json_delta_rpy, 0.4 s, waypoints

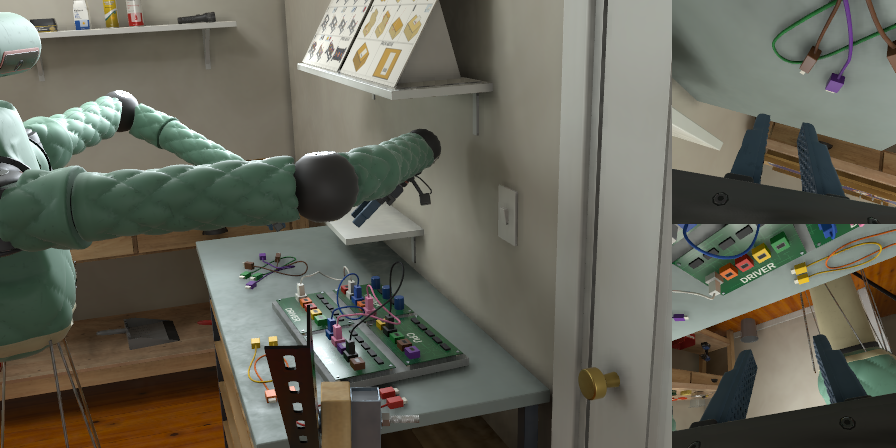R 800 16 277, -67 20 -71, -28 -96 0, 51. L 730 549 131, 29 65 -70, -95 28 -14, 26. Base. Camera 262 -1561 745, 28 92 -28, 95 -31 -5

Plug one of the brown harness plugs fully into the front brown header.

{"right": {"position": {"x": 0.0, "y": -1.1, "z": -1.0}}, "left": {"position": {"x": 5.7, "y": 43.3, "z": -73.9}, "rotation": {"roll": 6.6, "pitch": 6.3, "yaw": -5.1}}}
